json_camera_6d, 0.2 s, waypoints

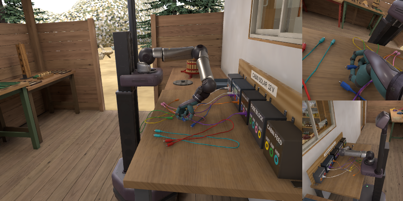R 179 116 1172, -11 99 1, -90 -10 43, 0, tips 16 35 105, 25 56 106, 6 43 67, -10 40 60, -21 40 54. Base. Camera 1309, -5 -95 -32
{"arm": {"position": [0.179, 0.116, 1.172], "rotation": [-0.432, -0.038, -0.901, -0.896, -0.100, 0.433], "gripper": 0.000, "thumb": [0.016, 0.035, 0.105], "index": [0.025, 0.056, 0.106], "middle": [0.006, 0.043, 0.067], "ring": [-0.010, 0.040, 0.060], "little": [-0.021, 0.040, 0.054]}, "base": [0.000, 0.000, 0.000]}

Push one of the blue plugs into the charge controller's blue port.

{"arm": {"position": [0.196, 0.058, 1.184], "rotation": [-0.271, -0.026, -0.962, -0.961, -0.044, 0.272], "gripper": 0.001, "thumb": [0.020, 0.040, 0.102], "index": [0.019, 0.052, 0.104], "middle": [0.006, 0.043, 0.064], "ring": [-0.010, 0.041, 0.057], "little": [-0.021, 0.041, 0.052]}, "base": [0.000, 0.000, 0.000]}
